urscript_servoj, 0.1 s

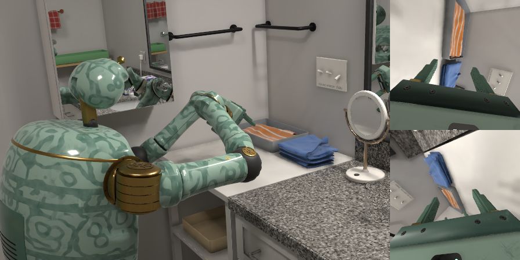R joints 97 8 -66 85 68 -106 21, 683 13 1023, 76 9 -64, -64 24 -73, 80. L joints 76 3 -23 76 26 -91 -50, 790 159 1021, 87 7 -49, 49 -18 85, 80. Torso joints 207. Base. Camera -413 -1134 1508, 59 76 -28, 78 -63 -7
servoj([1.6868, 0.1344, -1.1507, 1.4877, 1.1890, -1.8534, 0.3649]) # right
rq_move(70) # right
servoj([1.3182, 0.0498, -0.4038, 1.3178, 0.4573, -1.5905, -0.8785]) # left
rq_move(69) # left
set_torso([0.207])
set_base([0.000, 0.000, 0.0000])

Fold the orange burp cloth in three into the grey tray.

halt
